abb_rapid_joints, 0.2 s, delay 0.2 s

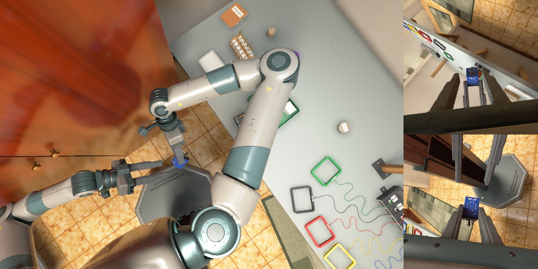R joints 81 53 -103 132 -68 78 -19, 274 -206 172, -61 15 -77, 79 8 -61, 34. L joints 40 28 -77 137 -119 51 -146, 261 -128 174, -25 -84 -48, 76 14 -64, 53. Torso joints 782. Camera 242 -289 1091, 8 -3 -100, -44 -90 -1
T_ROB_R: MoveAbsJ [81.3,53.3,-102.9,132.2,-67.5,78.4,-18.8], vmax, fine, tool0;
T_ROB_R: g_MoveTo 34.1;
T_ROB_L: MoveAbsJ [39.8,28.0,-76.6,136.9,-118.8,50.9,-146.4], vmax, fine, tool0;
T_ROB_L: g_MoveTo 53.3;
Set_torso [782.3];

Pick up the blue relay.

T_ROB_R: MoveAbsJ [80.9,48.1,-102.6,130.9,-65.6,78.9,-19.0], vmax, fine, tool0;
T_ROB_R: g_MoveTo 24.1;
T_ROB_L: MoveAbsJ [39.6,28.0,-76.5,137.1,-119.2,50.7,-146.4], vmax, fine, tool0;
